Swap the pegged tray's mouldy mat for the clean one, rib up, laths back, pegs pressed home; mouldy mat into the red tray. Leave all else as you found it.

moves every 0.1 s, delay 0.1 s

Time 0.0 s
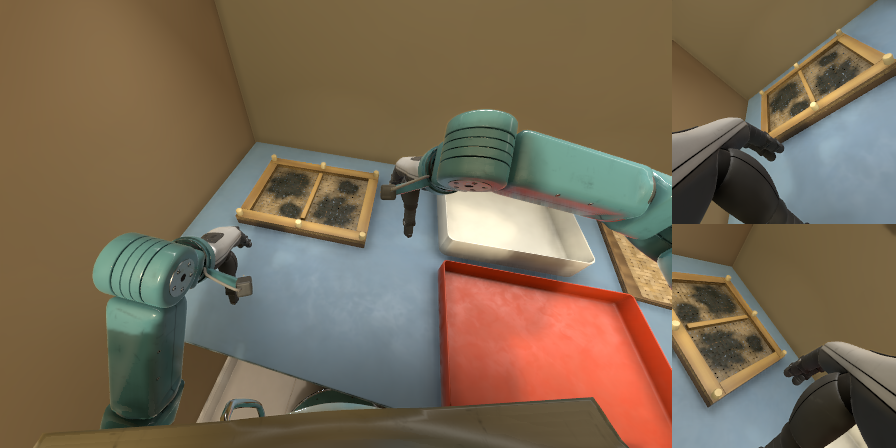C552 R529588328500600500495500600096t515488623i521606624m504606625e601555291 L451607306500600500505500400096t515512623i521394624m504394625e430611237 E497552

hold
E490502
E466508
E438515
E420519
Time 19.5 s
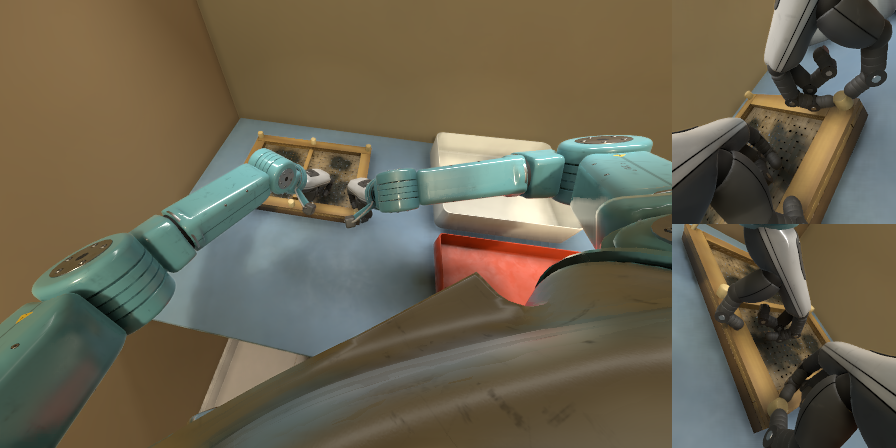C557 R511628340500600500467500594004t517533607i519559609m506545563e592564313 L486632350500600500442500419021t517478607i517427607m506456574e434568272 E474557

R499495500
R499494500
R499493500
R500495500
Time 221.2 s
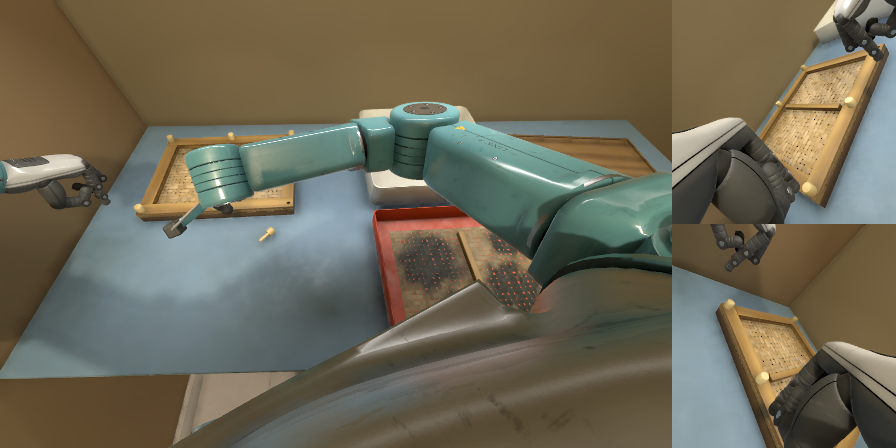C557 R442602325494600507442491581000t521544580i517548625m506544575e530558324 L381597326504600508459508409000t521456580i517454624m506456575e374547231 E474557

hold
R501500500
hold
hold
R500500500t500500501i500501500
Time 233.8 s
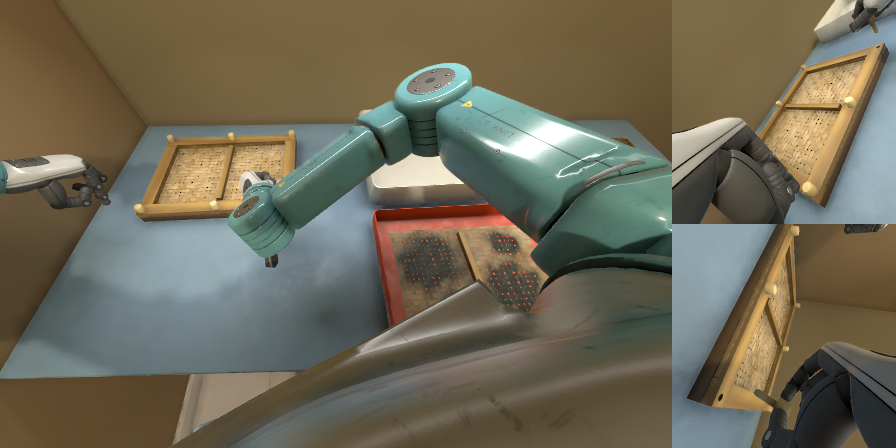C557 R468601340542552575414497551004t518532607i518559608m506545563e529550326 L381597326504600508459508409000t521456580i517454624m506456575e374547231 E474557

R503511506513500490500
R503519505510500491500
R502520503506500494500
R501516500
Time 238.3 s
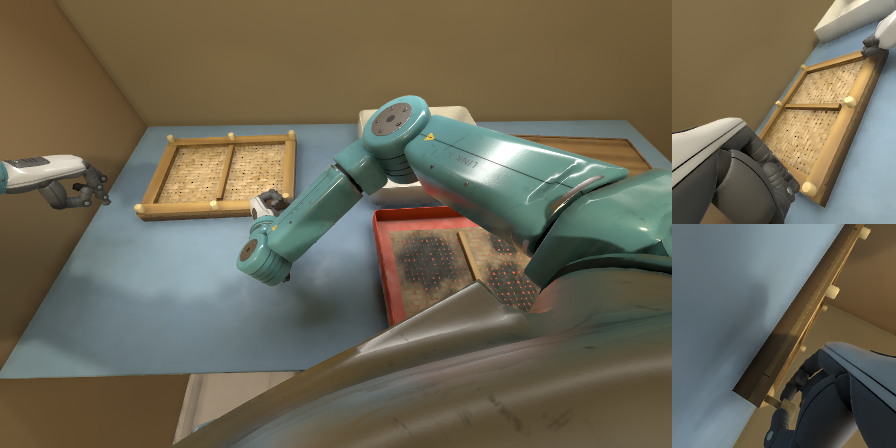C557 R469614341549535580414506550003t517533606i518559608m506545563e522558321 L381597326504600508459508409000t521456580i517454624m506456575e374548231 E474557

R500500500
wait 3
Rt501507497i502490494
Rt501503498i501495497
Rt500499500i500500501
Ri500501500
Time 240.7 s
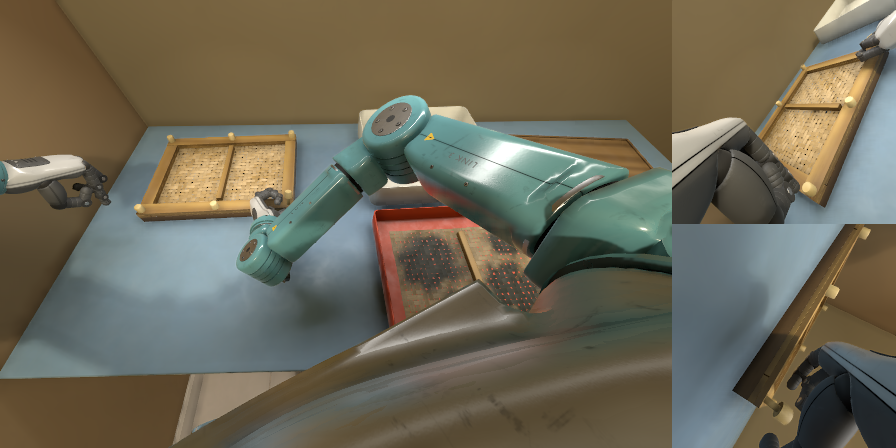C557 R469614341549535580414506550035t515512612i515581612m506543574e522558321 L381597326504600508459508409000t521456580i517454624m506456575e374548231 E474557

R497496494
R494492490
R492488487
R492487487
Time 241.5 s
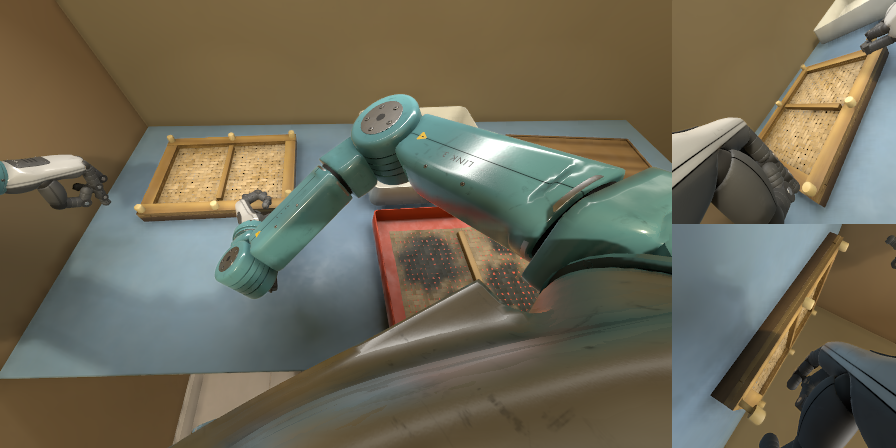C557 R465608334549535580414506550035t515512612i515581612m506543574e517556319 L381597326504600508459508409000t521456580i517454624m506456575e374548231 E474557

hold
Rt500500499i500500499
R500499501497501502500t501505494i501495495
R500499503493503505500t501505495
R501498505489505508500i501496497
R502498505487506510500t501504499i501496500
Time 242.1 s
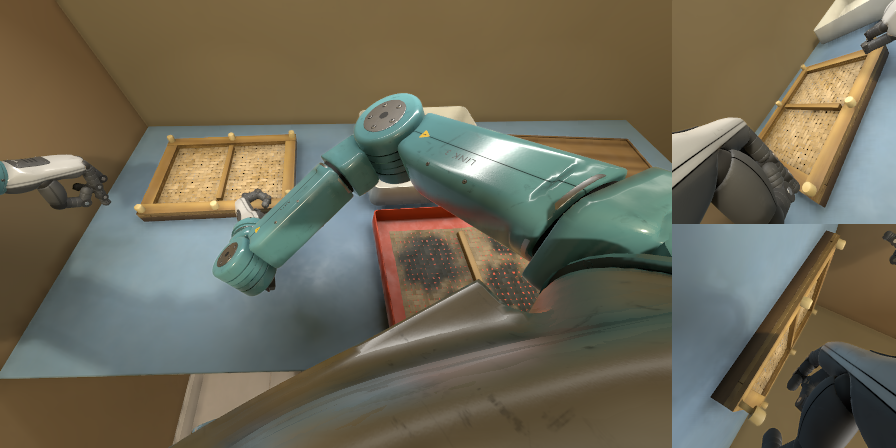C557 R465608335549543576415505552028t516517607i516577608m506543574e520556321 L381597326504600508459508409000t521456580i517454624m506456575e374548231 E474557

R503498506486507511500t500501500i500499500
R503499506485507511500t500504499i500496499m500500499e517497508
R502498506485506510500t500502500i500498500m500500501
R502498506485506510500i500498500
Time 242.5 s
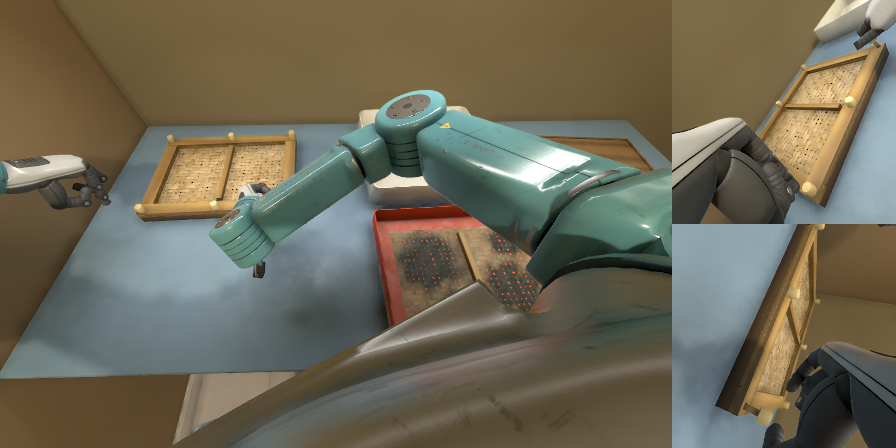C557 R466608337547567557420504560023t516520606i517573607m506543573e528556324 L381597326504600508459508409000t521456580i517454624m506456575e374548231 E474557

R503499506485507511500t501505499i501495499m500500498
R503499507486507511500t500499500i500499500m500501500
R503499507486507511500t501503499i501496499m500500499
R503499506486507511500t500499501i499502501m500500501
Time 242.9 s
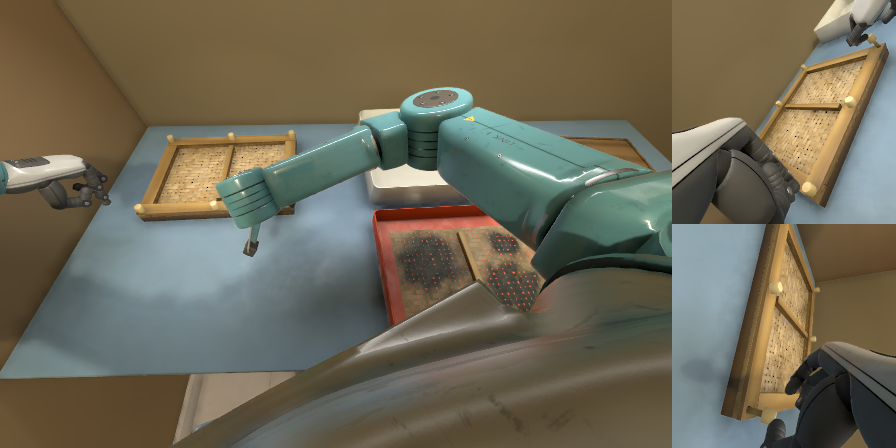C557 R467608338541583539425505566020t516522606i517570607m506544573e536557326 L381597326504600508459508409000t521456580i517454624m506456575e374548231 E474557

R503499507486506511500m500500501
R504499507485506511500
R504500507485507510500i500501500
R504500507486507510500
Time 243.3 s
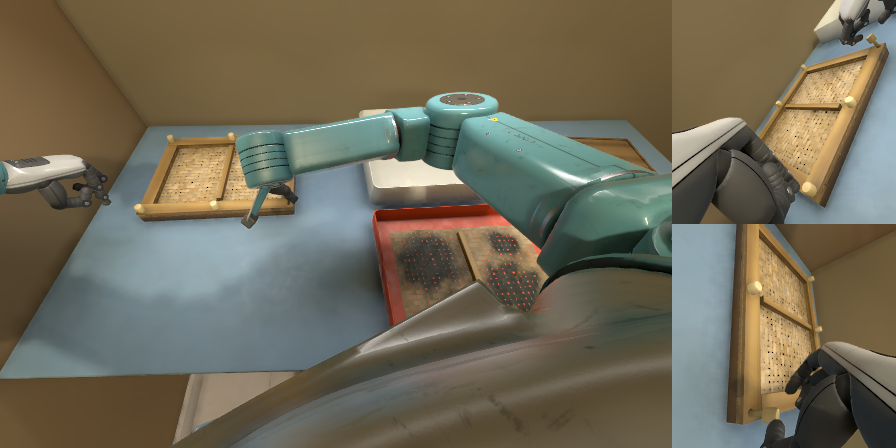C557 R468608340529594516431509572021t516522607i517572608m506544574e545558327 L381597326504600508459508409000t521456580i517454624m506456575e374548231 E474557

R503500506486507511500e519501501
R504500506486507511500
R504500507485506511500
R504501507485506511500
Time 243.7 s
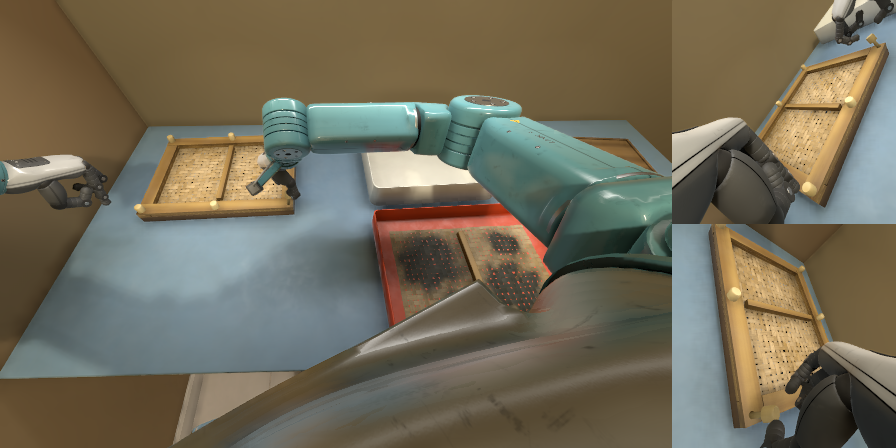C557 R469608342514599493437515576021t516522607i517572608m506544574e553560327 L381597326504600508459508409000t521456580i517454624m506456575e374548231 E474557

R504501507486507511500
R504502506486507510500
R504501506486506510500
R503501505488505509500
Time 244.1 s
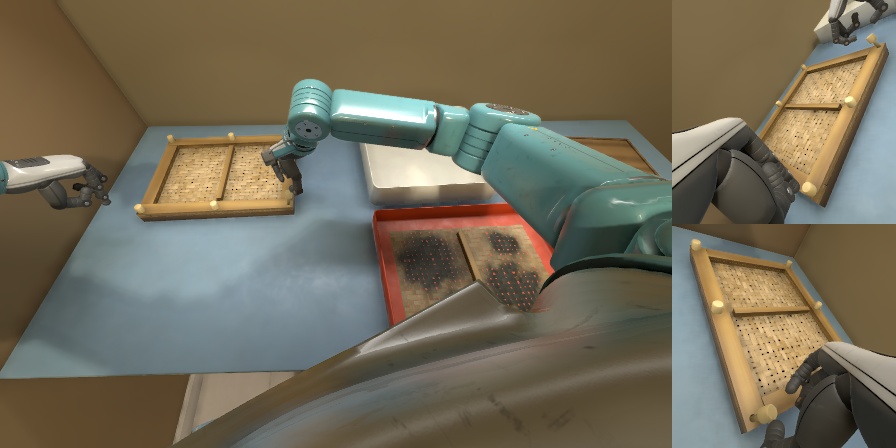C557 R470609344497596471442522578021t516522607i517572608m506544574e559562326 L381597326504600508459508409000t521456580i517454624m506456575e374548231 E474557

R502501503492504506500
R501501501
hold
R500500500500500500500
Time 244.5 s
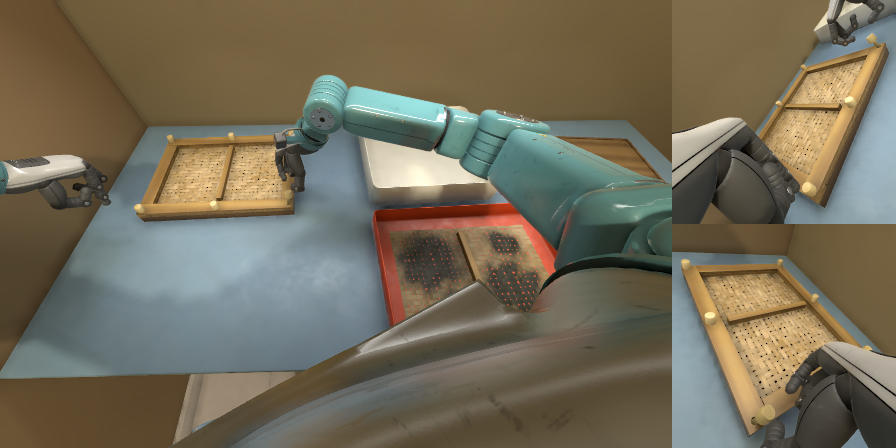C557 R471609345489592462444525579021t516522607i517572608m506544574e561563325 L381597326504600508459508409000t521456580i517454624m506456575e374548231 E474557

Rt500501499
R500502499t501505499i501495500
R499505497
R498509495500500499500t501504500i501495500
R497513493i500495500
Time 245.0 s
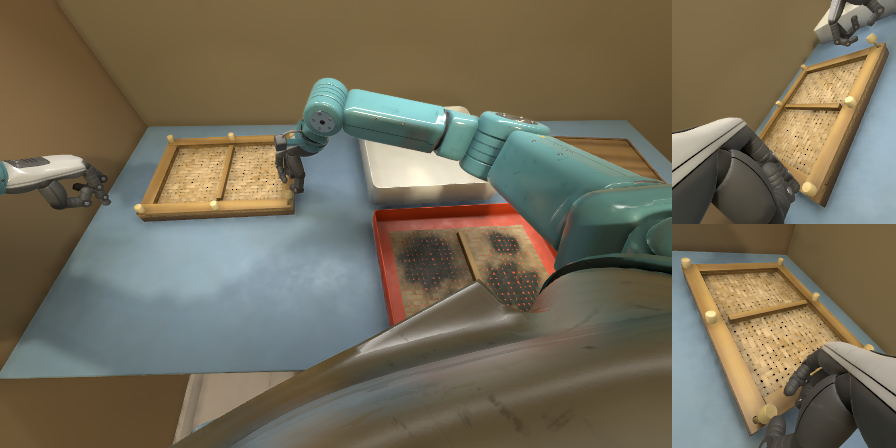C557 R470612343489592462444526579013t517527606i518566608m506544574e561564324 L381597326504600508459508409000t521456580i517454624m506456575e374548231 E474557

R498513494i500495500
R499510496t500502500i500495500
R499506497t500503500i501495500
Rt500504500i501495500
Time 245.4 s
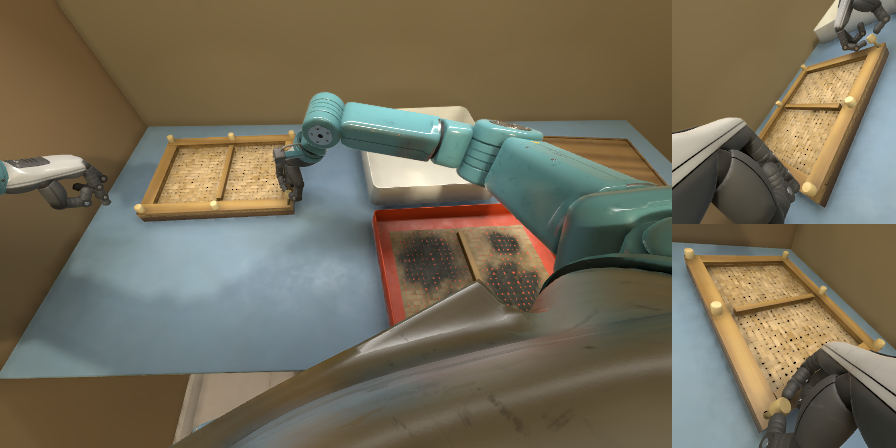C557 R470615342489592462444526579008t517529606i518561608m506544574e560567324 L381597326504600508459508409000t521456580i517454624m506456575e374548231 E474557

Rt500504500i500495500
Rt500502500i499500500
Rt501507497i501493496m500500498
Rt502514493i503486491m500500497
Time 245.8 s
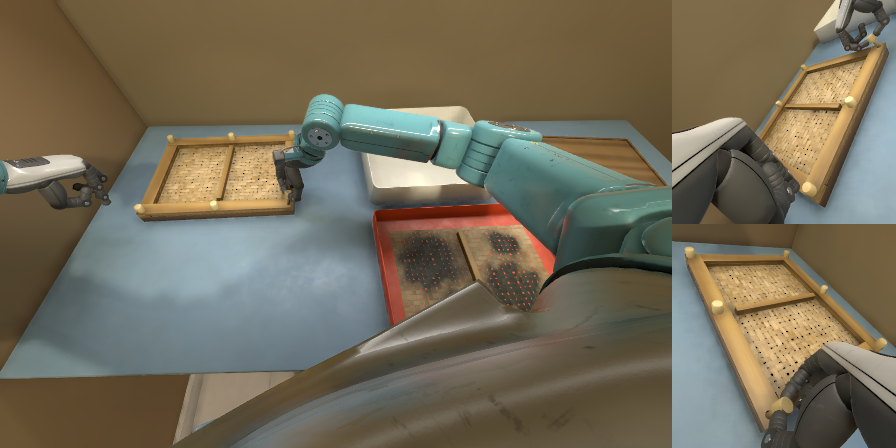C557 R469615342489592462444526579005t518532606i518559608m506544574e560567324 L381597326504600508459508409000t521456580i517454624m506456575e374548231 E474557

Rt502518489i504481487m500500497
Rm500500497
Rt502519489i504479486m500500497
Rm500500497
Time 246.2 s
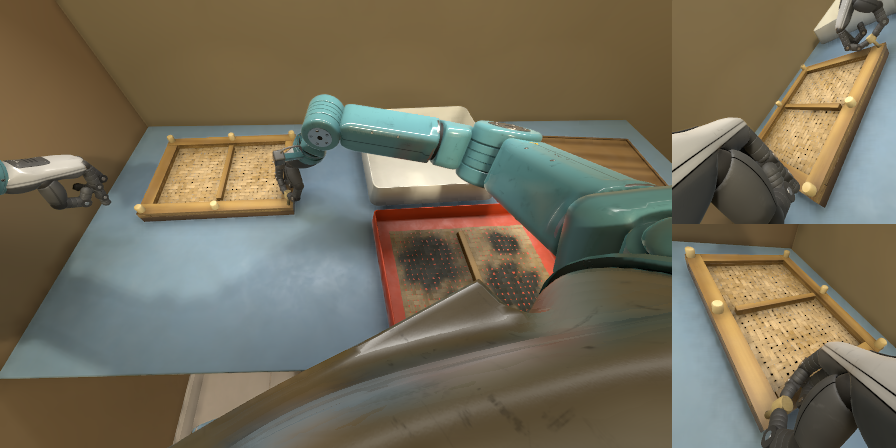C557 R469615342489592462444526579004t518533606i519559608m506544570e560567323 L381597326504600508459508409000t521456580i517454624m506456575e374548231 E474557

Rm500500497
R500500499503500499500
R500499498508500498500m500500497
R499499497512500496500
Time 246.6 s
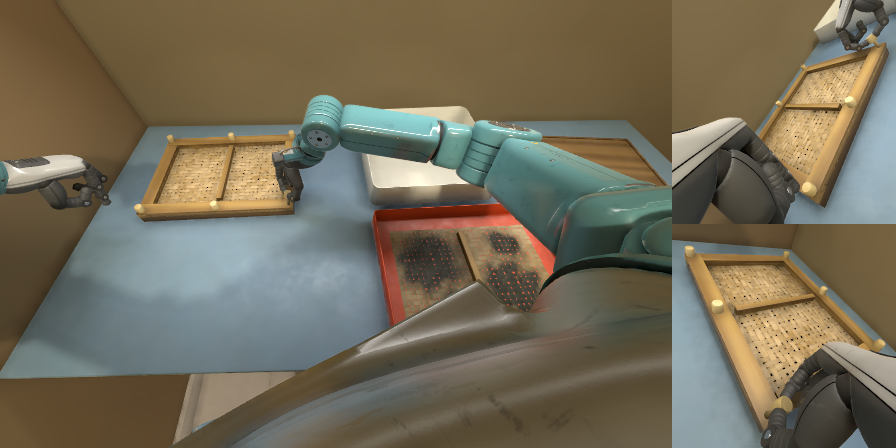C557 R469615341491594467444522580004t519532607i518559609m506544566e560566324 L381597326504600508459508409000t521456580i517454624m506456575e374548231 E474557

R499498496515500495500m500500497
R498498495516500495500
R498498495517500496500
R499500496514500497500t500520488m500501499e494499501
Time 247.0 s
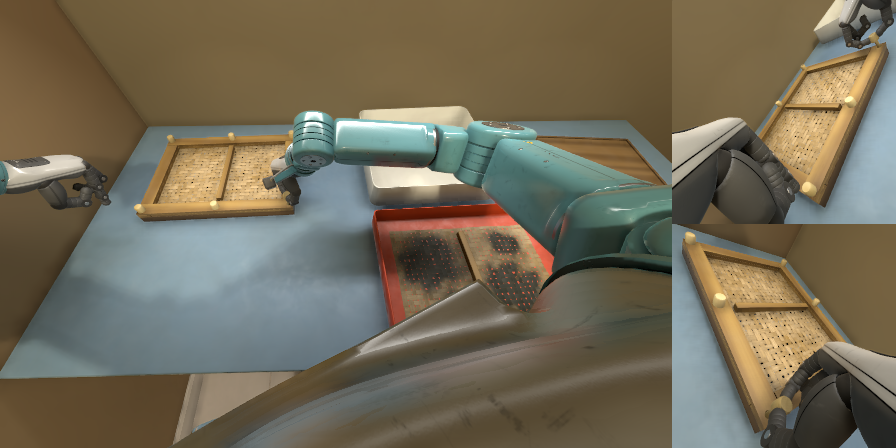C557 R469615341497599490445507583004t519532607i518559609m507544563e558567324 L381597326504600508459508409000t521456580i517454624m506456575e374548231 E474557

R499502497510500497500
R499504499506500498500
R500506499
R501507500
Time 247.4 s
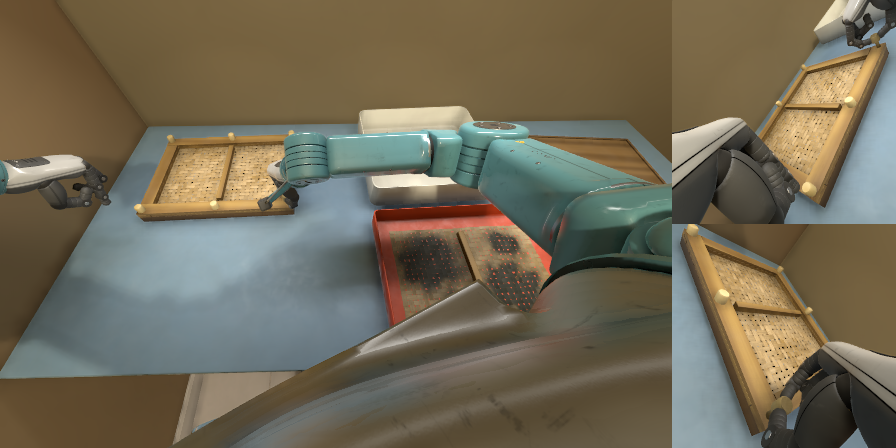C557 R469615340500600500445499584004t518533607i518559609m506545563e556567324 L381597326504600508459508409000t521456580i517454624m506456575e374548231 E474557

R501508500
R501509500
R501509500
R501506500
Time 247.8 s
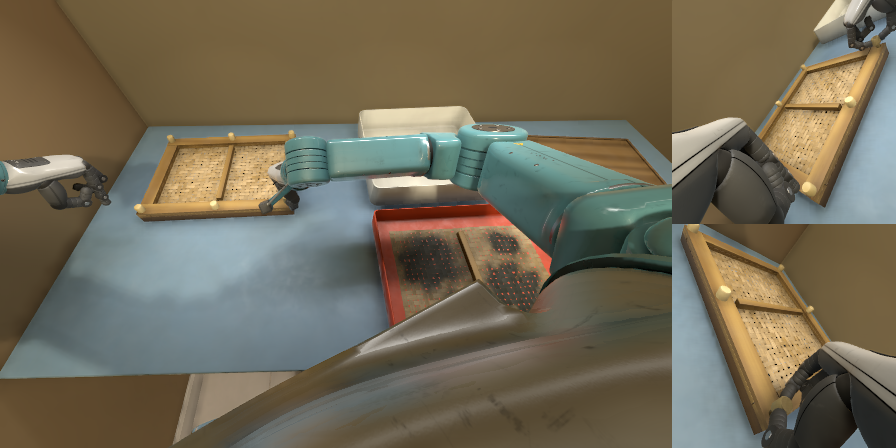C557 R469617340500600500445500584004t518533607i518559609m506545563e556567323 L381597326504600508459508409000t521456580i517454624m506456575e374548231 E474557

hold
hold
R501503500t500514493i503484491
R500502500t500504498i501495498
R500501500t500499500i500501500
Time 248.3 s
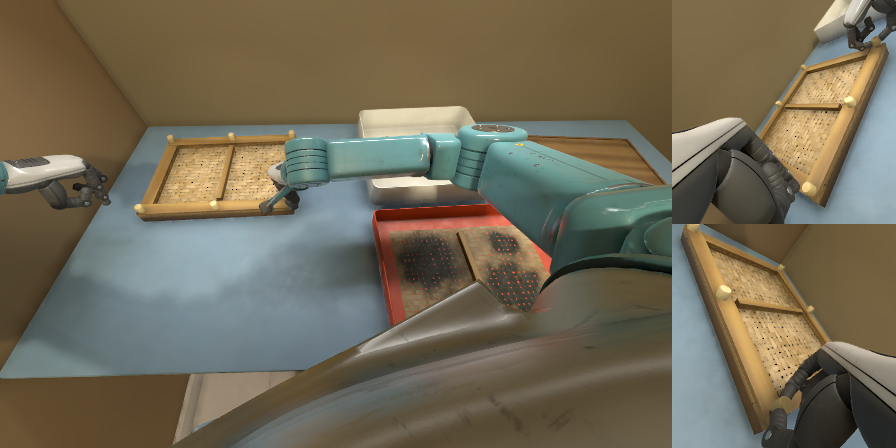C557 R469617340500600500445500584004t518532607i518559609m506545563e556567323 L381597326504600508459508409000t521456580i517454624m506456575e374548231 E474557

Rt500498500
Rt500497501i499502500
Rt500497501i499502500
R500501500t499494500i499508499m500499502
R500500500t499491499i499512499m500499506
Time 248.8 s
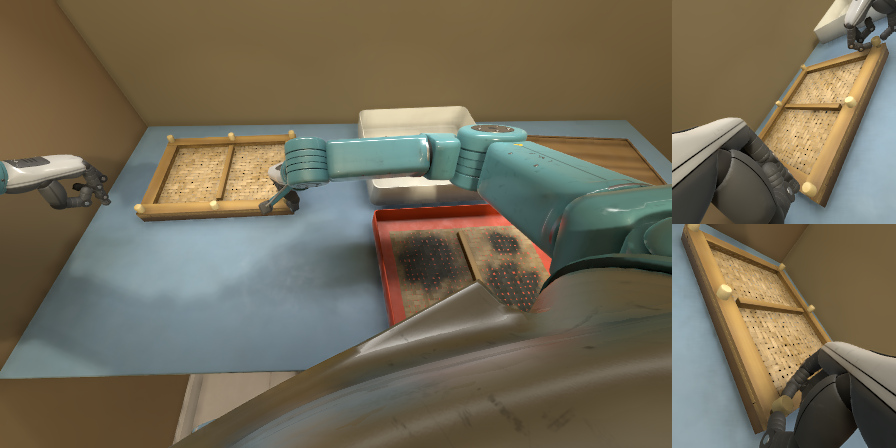C557 R469617340500600500445500584013t518526607i517565609m506544564e556568323 L381597326504600508459508409000t521456580i517454624m506456575e374547231 E474557

R500494500t499493499i499509499m500498507
R500487500501499500500t499497499m500499507
R501478499502498502500m500500505
R501472497504498503500m500501504
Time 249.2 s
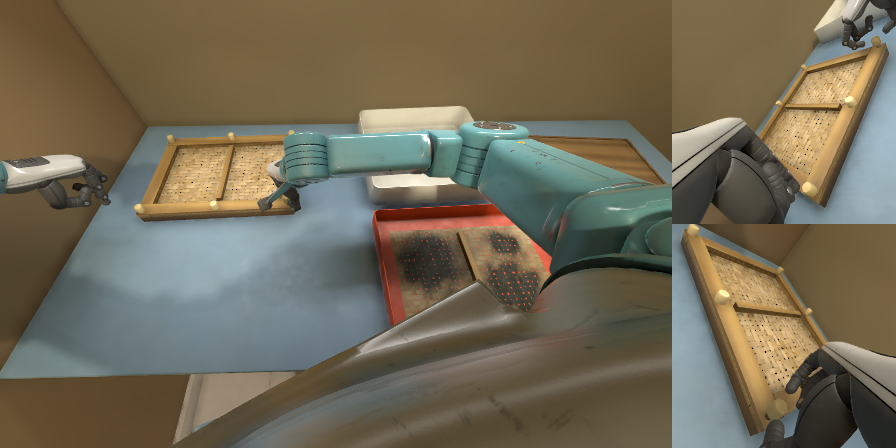C557 R469612340499600501444498583021t517521606i517572608m506543572e557566324 L381597326504600508459508409000t521456580i517454624m506456575e374548231 E474557

R502476497505498503500
R501484497504498503500
R501492498502498502500
hold
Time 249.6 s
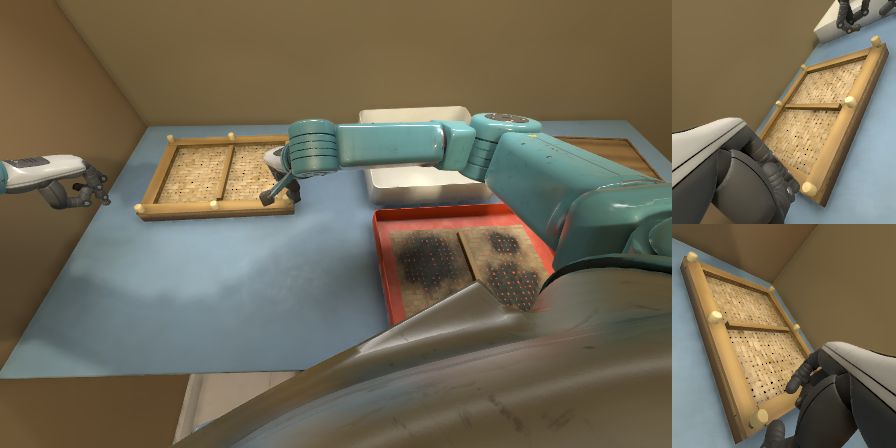C557 R469604339495600507442491581021t517522606i517572608m506544574e560564325 L381597326504600508459508409000t521456580i517454624m506456575e374548231 E474557

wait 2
Rt504502502i500503502m500500501
Rt526515504i500518508m499499515
Rt544534496i503546505m497529545
Rt545552482i505556494m497581544
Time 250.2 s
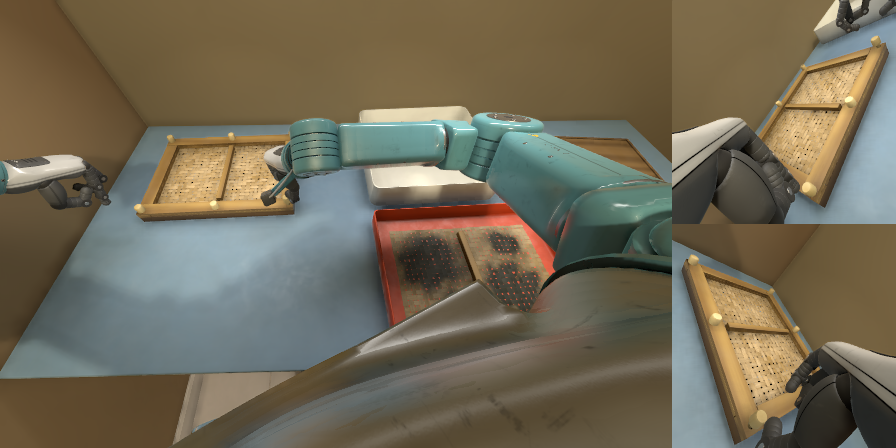C557 R469604339494600507442491581019t533529610i516584615m506542585e560564325 L381597326504600508459508409000t521456580i517454624m506456575e374548231 E474557

Rt523560469i508548481m499601513
Rt496552469i508522487m501575485
Ri505509492
Rt489511494i501499501m500507494
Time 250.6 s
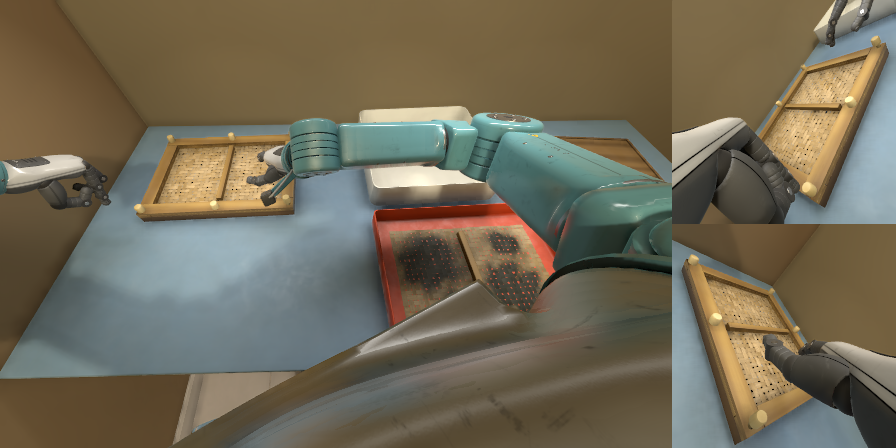C557 R469604339495600507442491581027t563601575i526640601m504646609e560564325 L381597326504600508459508409000t521456580i517454624m506456575e374548231 E474557

Rt496494506i494478517m499479513
Rt495479513i491446528m499432515
Rt485466512i493420520m501405482
Rt473458503i498434507m503425454
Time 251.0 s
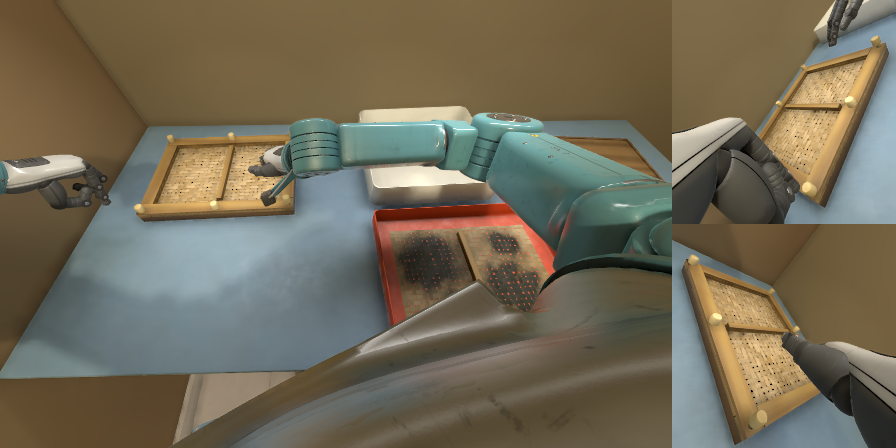C557 R469604339495600507442491581000t552584587i517589628m504577621e560564325 L381597326504600508459508409000t521456580i517454624m506456575e374548231 E474557

Rt471462496m502467455
Rt481477495
Rt488487497i500497499m500499493
Rt496497498
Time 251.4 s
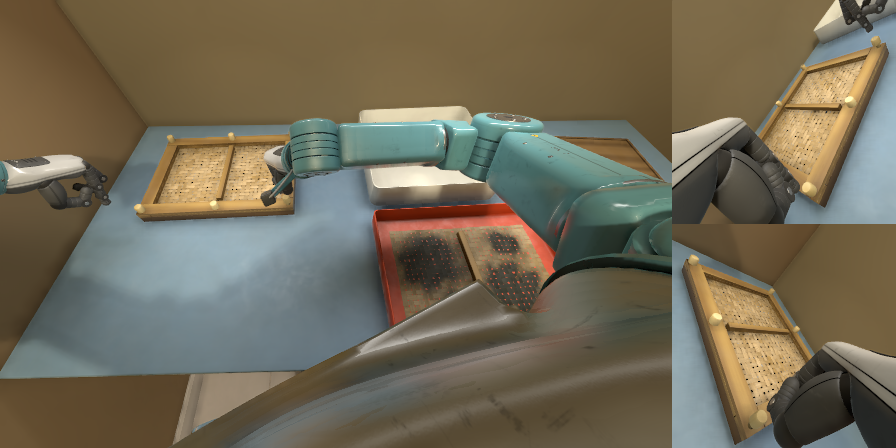C557 R469604339494600507442491581000t525548584i517552626m506544576e560564325 L381597326504600508459508409000t521456580i517454624m506456575e374548231 E474557

R499502500t497497497i500496499
R499506500i500495499
R499509500i500497499
R498510500e498501500
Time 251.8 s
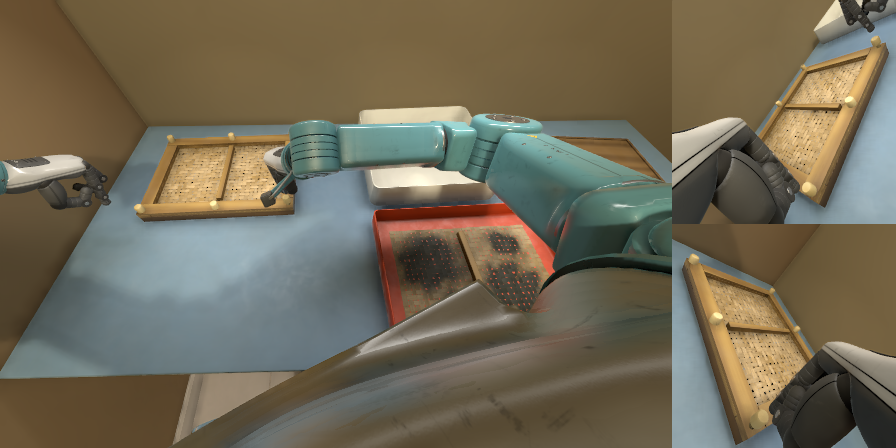C557 R469606339495600507442491581000t521545581i517548624m506543575e559565324 L381597326504600508459508409000t521456580i517454624m506456575e374548231 E474557

R499509500
R500507500
R500506500
R500505500
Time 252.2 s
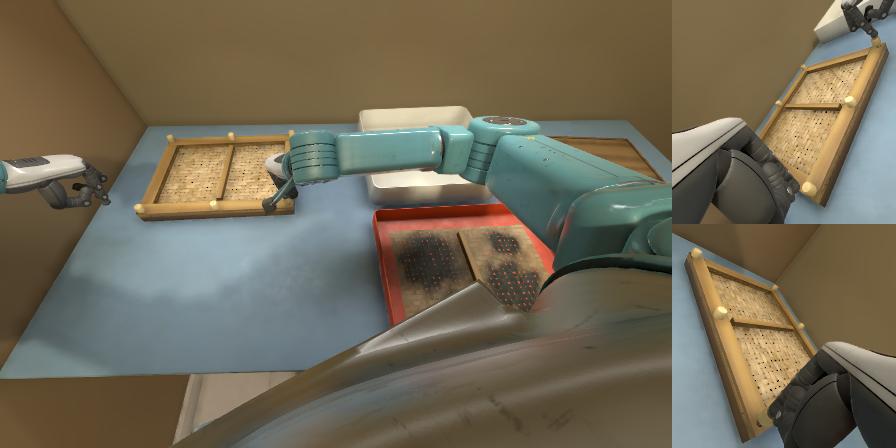C557 R469609339494600507442491581000t521544580i517547624m506543575e559565324 L381597326504600508459508409000t521456580i517454624m506456575e374547231 E474557

R501505500500500499500
R502507500
R503508500
R503509500
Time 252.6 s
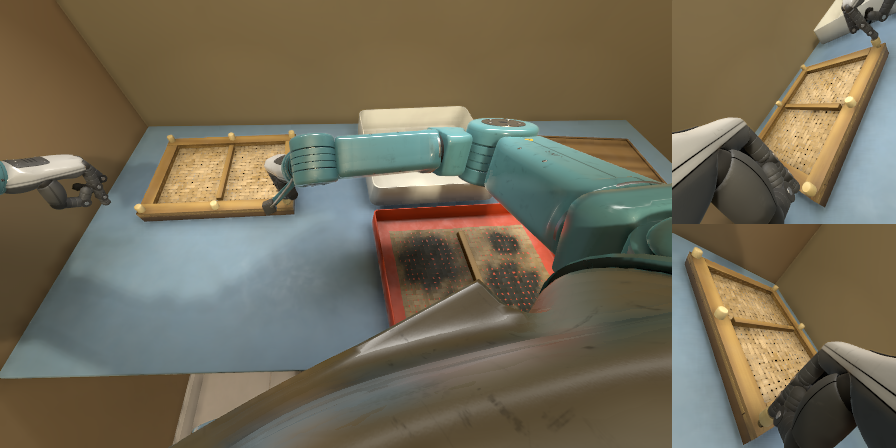C557 R468609339494600507442490581000t521544580i518546624m506543575e559566324 L381597326504600508459508409000t521456580i517454624m506456575e374548231 E474557

R503510501
R503511501
R504511501
R504511501i498507503
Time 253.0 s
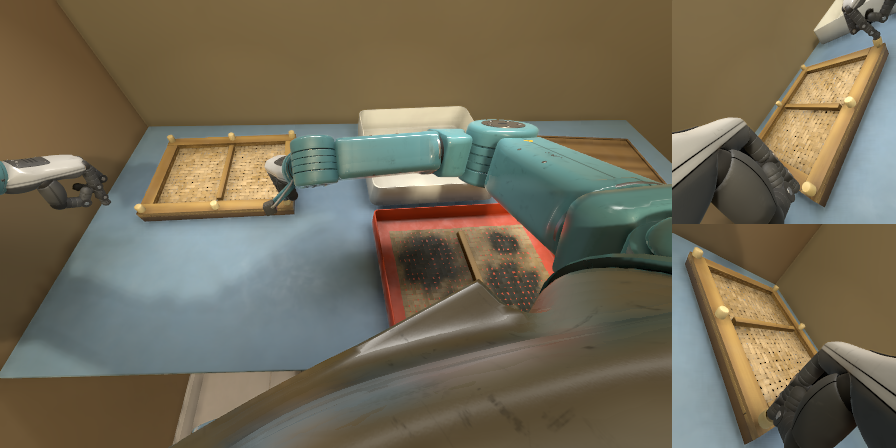C557 R468610339494600507442490581000t521544580i518542622m506543575e559566324 L381597326504600508459508409000t521456580i517454624m506456575e374548231 E474557

R504511501
Ri498510504
Ri498511504
Ri498512504
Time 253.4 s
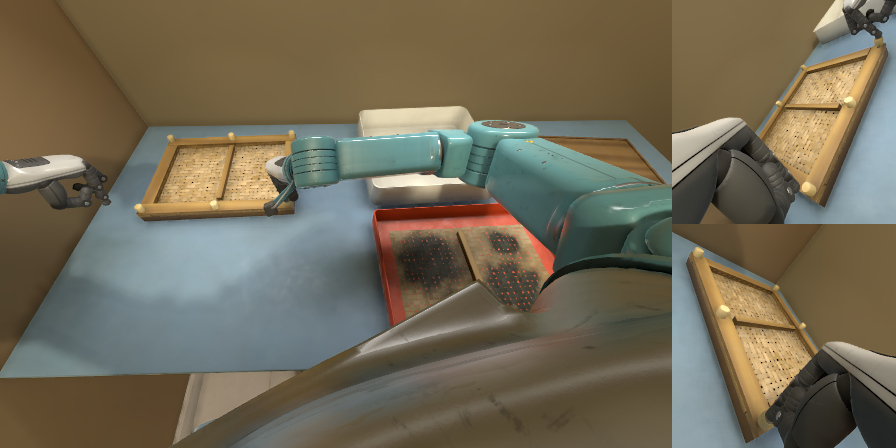C557 R468610339494600507441490580000t521544580i518541622m506543575e559566324 L381597326504600508459509409000t521456580i517454624m506456575e374548231 E474557

hold
Ri497514504
Ri497513503
Ri497514503
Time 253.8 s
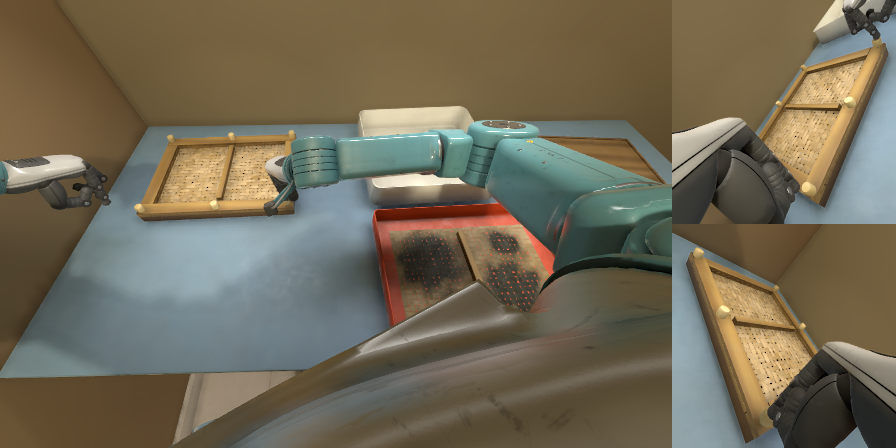C557 R468610339493600507441490580000t521543580i518545624m506543575e560566324 L381597326504600508459508409000t521456580i517454624m506456575e374548231 E474557

Ri498511503
Ri498511503
Ri498512503
hold
